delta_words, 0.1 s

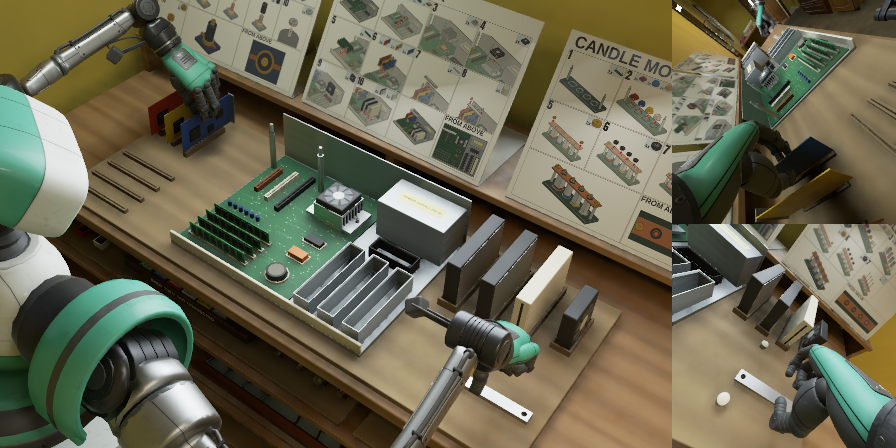R 229 967 723, 1 100 0, 61 0 79, 18, tips 17 24 107, 17 70 107, 6 44 74, -10 40 66, -21 39 59. L -273 933 1351, 11 98 13, -79 0 62, 16, tips 15 -31 124, 24 -62 125, 6 -63 125, -10 -40 66, -22 -39 59. Base. Camera 1026, 0 68 74, 100 0 0

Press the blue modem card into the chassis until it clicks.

R right 0 close 1t500500500i500500500m500500500l500500500 L right 0 close 9t500495500i500504500m500504500r500500500l500500499 B500500500
